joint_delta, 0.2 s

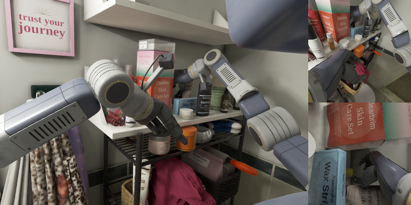R joints 0 111 -34 13 71 -70 -79, 756 -57 1570, 66 2 -75, 17 97 18, 25, tips 15 19 124, 15 75 125, 6 44 74, -10 40 66, -21 39 60. L joints 49 104 -49 112 97 -67 82, 403 7 1518, -7 -70 -71, -99 15 -5, 28, tips 15 -17 124, 15 -77 125, 6 -43 74, -10 -40 66, -21 -39 60. Torso joints 830. Camera -29 164 1681, 96 -19 -19, -18 -98 6

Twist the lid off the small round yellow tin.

R484497479492477512479500t500500500i500499500m500500500r500500500l500500500 L500500500500500500500499t500500500i500500500m500500500r500500500l500500500
